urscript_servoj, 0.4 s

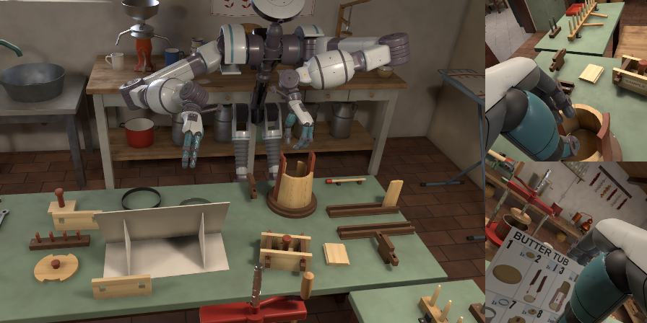R joints 66 65 -32 115 32 -70 47, 777 -432 312, 39 -13 -91, 90 -15 40, 119, tips 21 -14 152, 30 130 154, 6 130 154. L joints 133 28 -108 126 63 -89 146, 625 -19 271, 18 -25 -95, -76 -64 2, 27, tips 21 -34 153, 33 -81 154, 9 -82 154. Torso joints 479. Base. Camera 2053 -515 1121, -83 17 -54, 17 98 5
servoj([1.1550, 1.1312, -0.5529, 2.0027, 0.5639, -1.2133, 0.8227]) # right
rq_move(0) # right
set_thumb([0.021, -0.014, 0.152]) # right
set_index([0.030, 0.130, 0.154]) # right
set_middle([0.006, 0.130, 0.154]) # right
servoj([2.3160, 0.4849, -1.8899, 2.2008, 1.0994, -1.5616, 2.5551]) # left
rq_move(197) # left
set_thumb([0.021, -0.034, 0.153]) # left
set_index([0.033, -0.081, 0.154]) # left
set_middle([0.009, -0.082, 0.154]) # left
set_torso([0.479])
set_base([0.000, 0.000, 0.0000])

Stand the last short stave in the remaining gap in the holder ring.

servoj([1.1462, 1.1300, -0.5576, 1.9993, 0.5586, -1.2093, 0.8250]) # right
set_middle([0.006, 0.130, 0.155]) # right
servoj([2.3611, 0.7106, -1.9254, 2.1885, 1.1010, -1.4140, 2.1578]) # left
rq_move(193) # left
set_thumb([0.021, -0.033, 0.153]) # left
set_index([0.034, -0.082, 0.154]) # left
set_middle([0.009, -0.083, 0.154]) # left
set_torso([0.483])
set_base([0.000, 0.000, 0.0001])
